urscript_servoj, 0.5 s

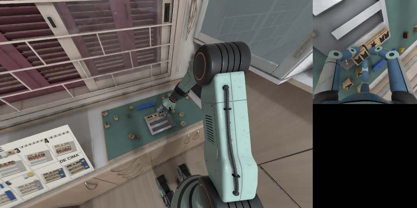R joints 19 29 107 48 46 -89, 459 -37 59, 13 47 -87, 82 45 36, 29, tips 0 -23 147, 17 10 145, -22 13 146. Torso joints 188. Base. Camera 49 179 685, 60 -26 -75, -40 -92 0
servoj([0.3250, 0.5129, 1.8751, 0.8436, 0.7990, -1.5592])
rq_move(203)
set_thumb([0.000, -0.023, 0.147])
set_index([0.017, 0.010, 0.145])
set_middle([-0.022, 0.013, 0.146])
set_torso([0.188])
set_base([0.000, 0.000, 0.0000])

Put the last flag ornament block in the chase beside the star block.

servoj([0.2974, 0.5782, 1.7558, 0.6903, 0.8963, -1.3424])
rq_move(230)
set_thumb([0.000, -0.019, 0.145])
set_index([0.017, 0.009, 0.145])
set_middle([-0.018, 0.009, 0.145])
